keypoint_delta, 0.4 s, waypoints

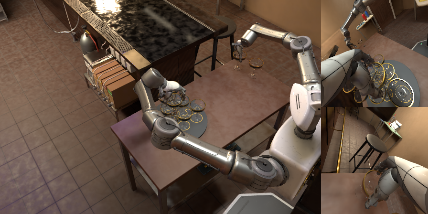R 463 1260 1638, 0 100 0, 2 0 100, 95, tips 9 -7 134, 25 110 136, 6 98 136, -11 96 131. L 15 1132 1099, 0 100 0, -87 0 -49, 85, tips 11 -1 134, 25 -101 136, 6 -104 135, -11 -101 131. Base. Camera 1368, -4 73 68, 100 5 0

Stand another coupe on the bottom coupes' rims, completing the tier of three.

R500500500500499522500499477t500515503i500491502m500499500r500506500 L500499499488500494512500508t498509500i500491500m500493500r500491500 B500500500
